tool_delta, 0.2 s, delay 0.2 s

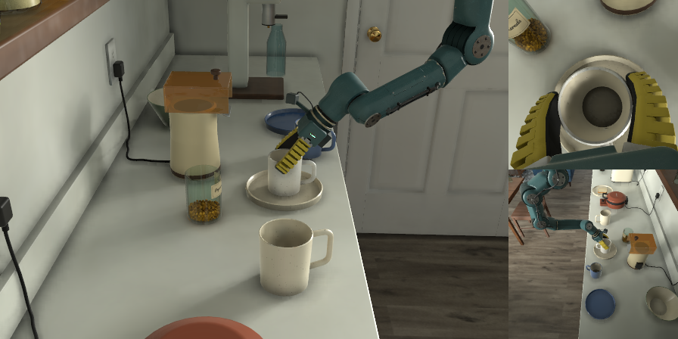R 66 606 1231, -65 76 2, 3 0 100, 76. Camera 691, 0 46 89, 100 -1 0

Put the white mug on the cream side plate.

R499503483499499501515
